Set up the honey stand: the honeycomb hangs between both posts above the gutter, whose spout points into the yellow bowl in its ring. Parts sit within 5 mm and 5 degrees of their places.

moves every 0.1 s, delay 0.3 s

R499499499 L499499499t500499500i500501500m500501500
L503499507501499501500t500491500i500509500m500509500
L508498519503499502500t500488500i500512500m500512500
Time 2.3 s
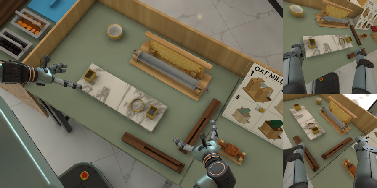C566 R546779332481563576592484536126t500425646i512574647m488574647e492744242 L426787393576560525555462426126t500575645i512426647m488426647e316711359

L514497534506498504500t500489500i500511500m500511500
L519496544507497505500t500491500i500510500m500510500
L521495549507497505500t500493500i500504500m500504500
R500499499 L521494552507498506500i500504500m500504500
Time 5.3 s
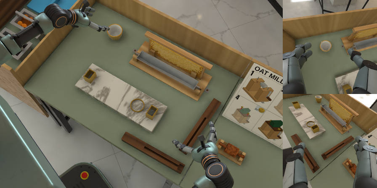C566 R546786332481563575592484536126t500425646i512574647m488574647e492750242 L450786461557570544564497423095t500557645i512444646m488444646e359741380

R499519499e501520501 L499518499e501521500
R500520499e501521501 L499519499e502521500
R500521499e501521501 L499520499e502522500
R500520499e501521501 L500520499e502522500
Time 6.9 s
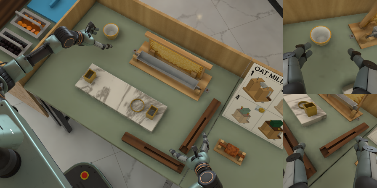C566 R546820332481563575592484536126t500425646i512574647m488574647e492786241 L451821461557570544564497423095t500557645i512444646m488444646e359776380

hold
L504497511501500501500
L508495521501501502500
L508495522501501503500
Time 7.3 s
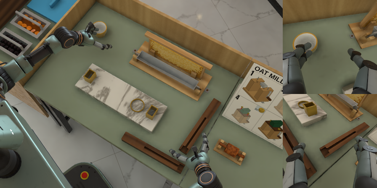C566 R546820332481563576592484536126t500425646i512574647m488574647e492785241 L450821461557570544564497423095t500557645i512444646m488444646e359776380

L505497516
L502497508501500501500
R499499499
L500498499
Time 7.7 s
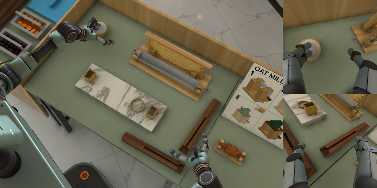C566 R546820332481563575592484536126t500425646i512574647m488574647e492785242 L453820467556571544563499422095t500557645i512444646m488444646e366776383

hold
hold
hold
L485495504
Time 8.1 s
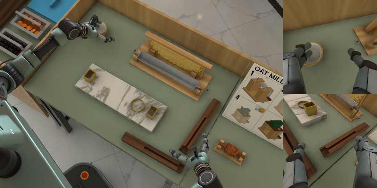C566 R546820332481563576592484536126t500425646i512574647m488574647e492785242 L454819470555571544563500422095t500557645i512444646m488444646e368775384

L471493508501501501500
L461502514
L464516517500500500500
L483526519499499499500
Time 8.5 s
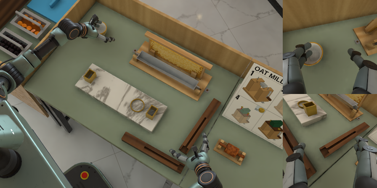C566 R547821332481563576592484536126t500425646i512574647m488574647e492785242 L452819470555571545563500422095t500557645i512444646m488444646e366774385

L506528518t500499500i500501500m500501500
L515523513
L512514507t500494500i500505500m500505500
L505506502t500488500i500513500m500513500
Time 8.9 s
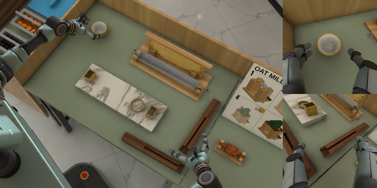C566 R546820332481563576592484536126t500425646i512574647m488574647e492785242 L439824477555571544563500422095t500557645i512444646m488444646e361771387

hold
Lt500492500i500512500m500512500
Lt500496500i500505500m500505500
Lt500509500i500505500m500505500
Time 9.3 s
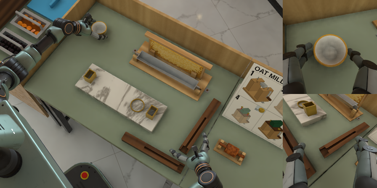C566 R547821332481563575592484536126t500425646i512574647m488574647e492786242 L444832481555571544563500422085t500551645i512449646m488449646e372773388

Lt500505500i500501500m500501500
Lt500498500i500505500m500505500
L500498499t500485499i500511499m500511499
Lt500481498i500515498m500514498
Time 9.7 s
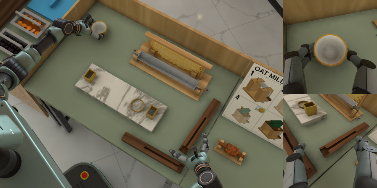C566 R546820332481563575592484536126t500425646i512574647m488574647e492785242 L443832481555571544563500422070t500546646i512458646m488459646e372773388

Lm500513498
Lt500482498i500515498m500515498
L500496499
L499487499
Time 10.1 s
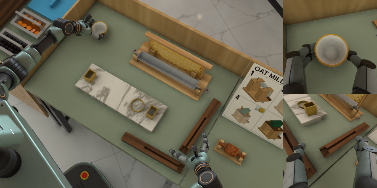C566 R546820332481563576592484536126t500425646i512574647m488574647e492785242 L444832481555571544563500422066t500546645i512462646m488463646e372773388

L499477499i500515498
L499475499
L500478499
L499487499
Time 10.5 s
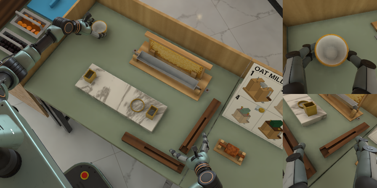C566 R546821332481563575592484536126t500425646i512574647m488574647e492786242 L444829481555571544563500422066t500546645i512462646m488463646e371772388

L500494499
hold
L500498499
hold
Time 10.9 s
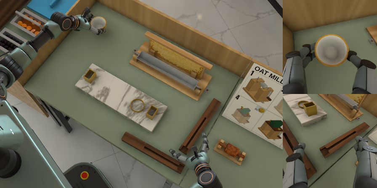C566 R546821332481563575592484536126t500425646i512574647m488574647e492785242 L444822482555571544563500422066t500546645i512462646m488463646e368771390

hold
hold
L499497498
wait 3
L507498488500504500500
L515497475500508501500
L521495462500511501500
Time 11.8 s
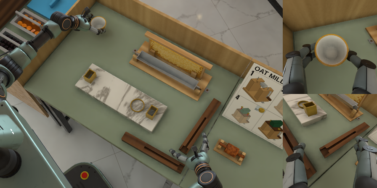C566 R546820332481563576592484536126t500425646i512574647m488574647e492785242 L444822481555571544563500422066t500546645i512462646m488463646e367770390

L525494454500512501500
L527494450500513501500
L526494451500514501500
L526495450499514500500
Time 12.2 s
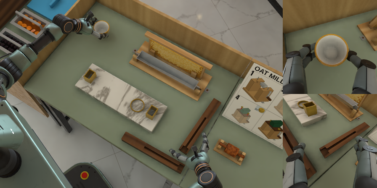C566 R546821332481563575592484536126t500425646i512574647m488574647e492785242 L449821473558572539555501417066t500546645i512462646m488463647e366772387

L526494449499514500500
L523494450500513500500
L523493450500513500500
L523493449500513500500
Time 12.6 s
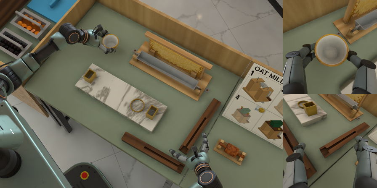C566 R546821332481563575592484536126t500425646i512574647m488574647e492785242 L461819452564572527538501407066t500546645i512462646m488463647e366777381

L522492449500513500500
L521492448500513500500
L521492449499512500500
L520493448499512500500
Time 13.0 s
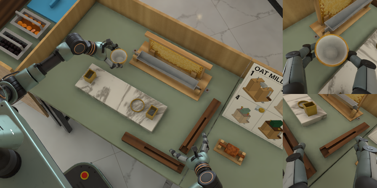C566 R546820332481563576592484536126t500425646i512574647m488574647e492785242 L472817431567573515520501402066t500546645i512462646m488463647e370783373

L520494448500513499500
L519495448500513499500
L518498448499513500500
L516506452499512500500
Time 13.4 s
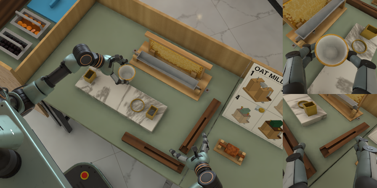C566 R546821332481563576592484536126t500425646i512574647m488574647e492785242 L481814409569573502502501400066t500546645i512462646m488463647e378789361

L513514460500510500500
L508517476500506500500
L502516491
L499510499
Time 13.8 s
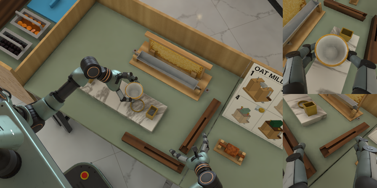C566 R547821332481563576592484536126t500425646i512574647m488574647e492785242 L490814387568572490484501401066t500546645i512462646m488463647e389793346

L498504500
hold
hold
hold
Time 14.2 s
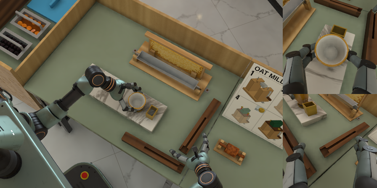C566 R547821332481563576592484536126t500425646i512574647m488574647e492785242 L492821381567572486479501402066t500546645i512462646m488463647e391793339

hold
hold
L499499501
hold
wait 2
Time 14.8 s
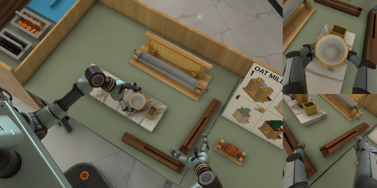C566 R547821332481563576592484536126t500425646i512574647m488574647e492785242 L492821381568572486479501402066t500546645i512462646m488463647e391793339

L500501501
L501503501
L500505500
L499506500
L499506500
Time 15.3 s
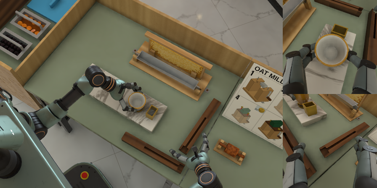C566 R546821332481563576592484536126t500425646i512574647m488574647e492785242 L492822381568572486479501402066t500546645i512462646m488463647e391793340

L499504500t500486499i500511498m500511498
L499502499t500495500i500504500m500504500
Lt500501500i500499500m500499500
Lt500502500i500498500m500498500
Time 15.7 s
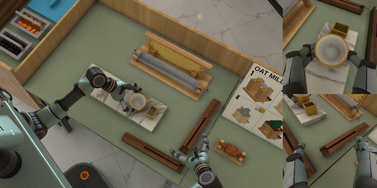C566 R546821332481563576592484536126t500425646i512574647m488574647e492785242 L492825382568572486479501402066t500546645i512463646m488463647e391793340

L499500500t500503500i500497500m500497500
Lt500504500i500496500m500496500
Lt500508500i500489500m500488500
Lt500505500
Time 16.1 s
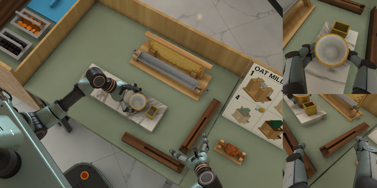C566 R546821332481563576592484536126t500425646i512574647m488574647e492785242 L492825381568572486479501402070t500548645i512460647m488461647e391793340

Lt500501500
hold
hold
hold
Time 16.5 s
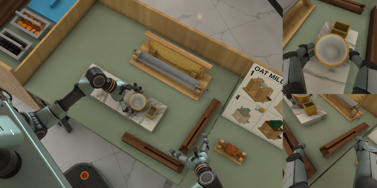C566 R546821332481563576592484536126t500425646i512574647m488574647e492785242 L492825382568572486479501402086t500554645i512451647m488451647e391793340

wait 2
R500498502499495494500t500508500i500492500m500492500 L493493501
R501496504497488487500t500512500i500488500m500488500 L487486502
R502494508496482481500t500511500i500489500m500489500 L480479503500501500500
R503493509495479477500t500509499i500490499m500490499 L475475503
R504493510495477475500t500507500i500489500m500489500 L467468498500504499500
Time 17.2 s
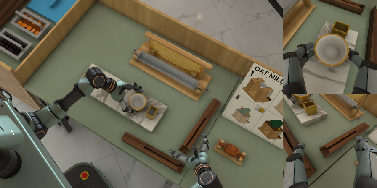C566 R547821332481564575590481539126t500427646i512572647m488572647e492785242 L491824382568572486479501402086t500553645i512450647m488450647e390793340

R503494509494477476500t500506500i500489500m500489500 L460463491499508497500
R503495509494477476500t500506500i500488500m500488500 L457463481499513495500
R504495510494477476500t500507500i500489500m500489500 L457466474498516494500
R505497510494476476500t500507500i500489500m500489500 L459469469498518493500
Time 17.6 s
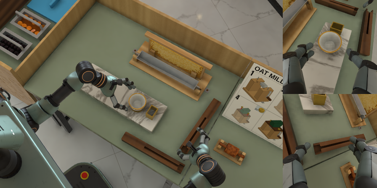C566 R548819335482574565566459564100t500440646i512557647m488557647e494784250 L481814382568572485477501403086t500552645i512449647m488450647e380793345

R505499510494476477500t500508500i500489500m500489500 L463471467498519494500
R506500510494476477500t500508500i500495500m500495500 L470477470498516495500
R506501510493476477500t500509500i500495500m500495500 L479483478498512496500
R506502510493476477500t500509500 L490491489
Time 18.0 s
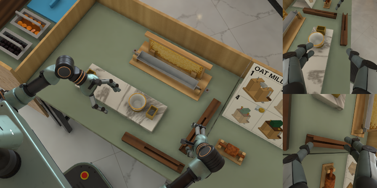C566 R550818339489583554524449583079t500448646i512544647m488544647e494782260 L464799372568567470457503410086t500552645i512449647m488450647e355786358

R506502511493475477500t500498500i500499500m500499500
R506502510493476478500t500505499i500493499m500493499
R506501510493476478500t500503500i500499500m500499500
R507501510492475478500t500508499i500496499m500496499
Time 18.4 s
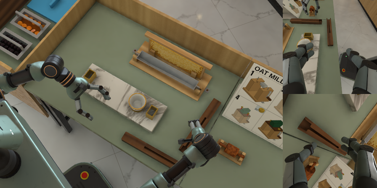C566 R553819344501590544476457587062t500458646i512537647m488537647e492781269 L455792362565563457443504418086t500552645i512449647m488450647e342775368

R506501510492476478500t500503500i500503500m500503500
R505501508493480482500i500502500m500502500
R503501505495485487500
R502499502497492493500
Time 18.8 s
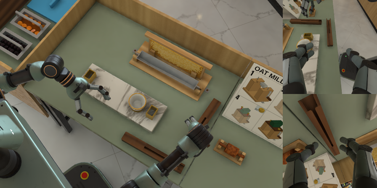C566 R556820348515591538436480574055t500462646i512534646m488534646e488780275 L455792362565562457443504418086t500552645i512449647m488450647e342775368

R500499500499497497500
R500499500
hold
hold
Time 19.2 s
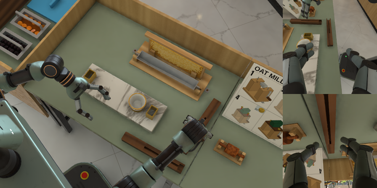C566 R558820351525590536419499559055t500463645i512535646m488535646e485780278 L455792362565562457443504418086t500552645i512449647m488450647e342775368

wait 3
R499498498
L500500498
hold
R500499498
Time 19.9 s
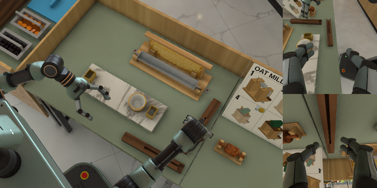C566 R558820351526590536419500558056t500463645i512535646m488535646e484780278 L455792362565562457443504418086t500552645i512449647m488450647e342775368

hold
R500502500
R504514505
R508526510
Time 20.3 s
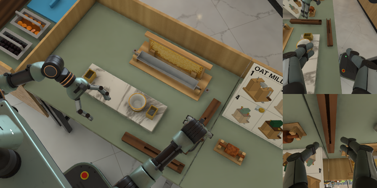C566 R558820351526590536419500559056t500463645i512535646m488535646e484780278 L455792362565562457443504418086t500552645i512449647m488450647e342775367

R510530511
R509527510t500501500
R506520507t500504500i500497500m500497500
R503513504t500503500
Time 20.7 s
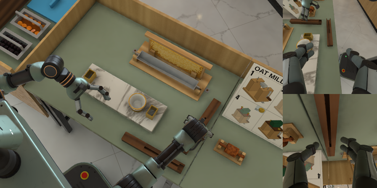C566 R561828354525590536419500558056t500463645i512535646m488535646e486779279 L455792362565562457443504418086t500552645i512449647m488450647e342775367

R501506501t500511500i500489500m500489500
Rt500512500i500488500m500488500
Rt500511500i500488500m500489500 L499499499
Rt500507498i500495499m500495499
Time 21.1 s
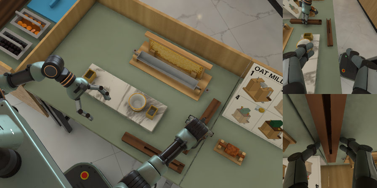C566 R563836357525590536419500559051t500466645i512533646m488533647e490775282 L455792362565562457443504418086t500552645i512449647m488450647e342775367

Rt500517494i500488496m500488496
Rt500526489i500481493m500481493
hold
R500499499t500527489i500479493m500478493
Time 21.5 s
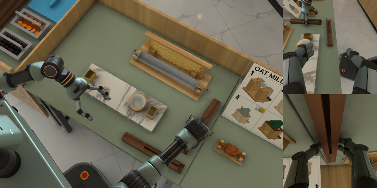C566 R563836357525590536419500559036t500473646i512526647m488526647e490775282 L455792362565562457443504418086t500552645i512449647m488450647e342775367

R500495499t500524491i500481495m500480494
R500489499t500526489i500479493m500478493
R500474500t500521492i500483495m500483495
R499460500t500518494i500485496m500484496
R497447500503500499500t500520493i500484496m500483495
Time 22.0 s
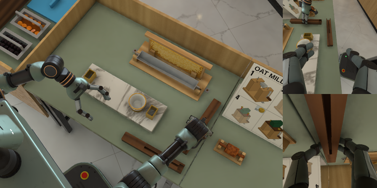C566 R563835357525590536419500559034t500475645i512526646m488526646e490775282 L455792362565562457443504418086t500552645i512449647m488450647e342775367

R494442501505501499500t500523491i500482494m500481494
R492439502509502499500t500525490i500480494m500479493
R491443503511502500500t500526489i500479493m500478492
R492454502510501500500
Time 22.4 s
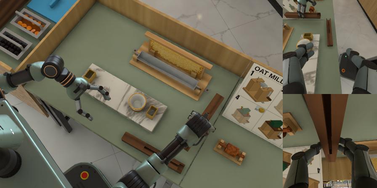C566 R563818357526589538419499559034t500475645i512526646m488526647e489776282 L455792362565562457443504418086t500552645i512449647m488450647e342775367

R494467501508501500500
R496484499
R498494499502500500500
hold
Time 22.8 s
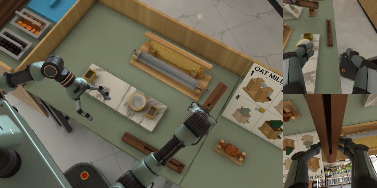C566 R559797359528583549420491560034t500475645i512526646m488526646e487777282 L455792362565562457443504418086t500552645i512449647m488450647e342775367

R500499499
hold
B499506505
B496518513
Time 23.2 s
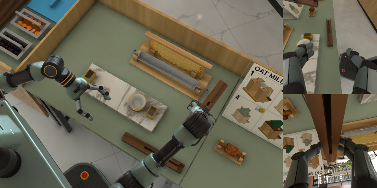C566 R559794359528581551421489560034t500475645i512526646m488526646e486777282 L455792362565562457443504418086t500552645i512449647m488450647e342775367

B493531522
B491542530
B488553538
B486559543
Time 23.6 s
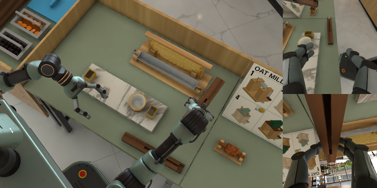C566 R554795365526581552419489558034t500475645i512526646m488526646e484777285 L451792365566563459444504417086t500552645i512449647m488450647e338775368

B485562546
B485563547
B485562545
B486558542
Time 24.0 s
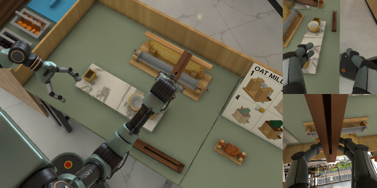C566 R524794396520581554413489548034t500475645i512526646m488526646e466777306 L420792385571562466454504411086t500552645i512449647m488450647e312775374

B488552539
B490543533
B493531523
B496519514
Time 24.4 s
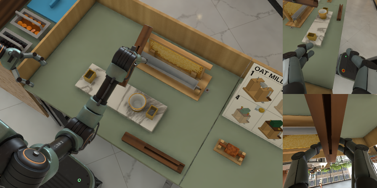C566 R486794426513582556408490537034t500475645i512526646m488526646e440777329 L385792401574562476466504406086t500552645i512449647m488450647e279775376

hold
hold
hold
hold
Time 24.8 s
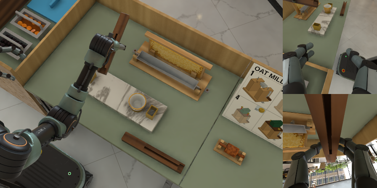C566 R467794438510582557406490531034t500475645i512526646m488526646e425777340 L367792407576562480472504404086t500552645i512449647m488450647e261775375

hold
hold
hold
hold
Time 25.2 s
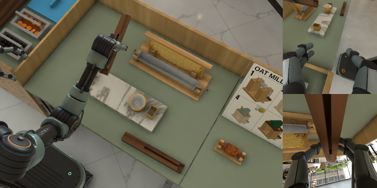C566 R468794437510581557406489531034t500475645i512526646m488526646e425777341 L369792407576562480472504404086t500552645i512449647m488450647e260775375

R498497496499504506500
R494494493498508513500
R491491491497512520500
R490490490497514524500
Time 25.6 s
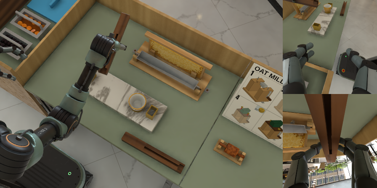C566 R468794437509582557406489532034t500475645i512526646m488526646e425777341 L369792407576562480472504404086t500552645i512449647m488450647e260775375

R489489489496515525500
R488489488495515525500
R487489488495515525500
R488489488494516526500
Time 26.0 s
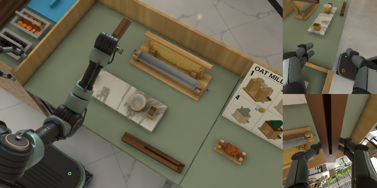C566 R464792434494585552420464549034t500475645i512526646m488526646e429776341 L369792407576562480472504404086t500552645i512449647m488450647e260775375

R488488489494515526500
R488488489493515526500
R487489488493515525500
R487488488492516525500
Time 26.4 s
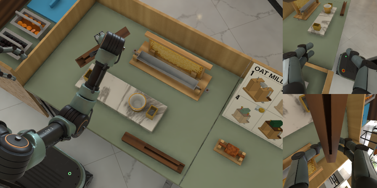C566 R458787429475584548451446568034t500475645i512526646m488526646e434774340 L369792407576562480472504404086t500552645i512449647m488450647e260775375

R486488488492515525500
R486487488491515526500
R487487488490514526500
R487487488490513525500
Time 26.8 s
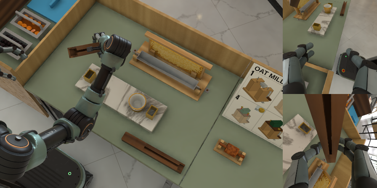C566 R452783425456577547489443582034t500475645i512526646m488526646e439774338 L369792407576562480472504404086t500552645i512449647m488450647e260775375

R487488488489513525500
R486489488488513525500
R487491488488512525500
R487497488488512525500
